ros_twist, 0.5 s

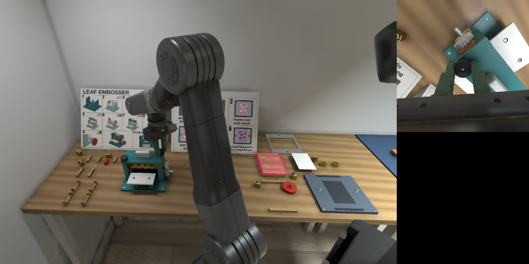R 521 -87 139, 0 0 -100, -18 98 0, 25. Base. Camera -102 252 693, 63 -54 -56, -65 -76 0

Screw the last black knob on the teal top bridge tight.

twist: {linear: {x: 0.001, y: 0.000, z: 0.000}, angular: {x: 0.00, y: 0.00, z: -0.01}}
gripper: {position: 0.040}
cmd_vel: {linear: {x: 0.000, y: 0.000}, angular: {z: 0.000}}
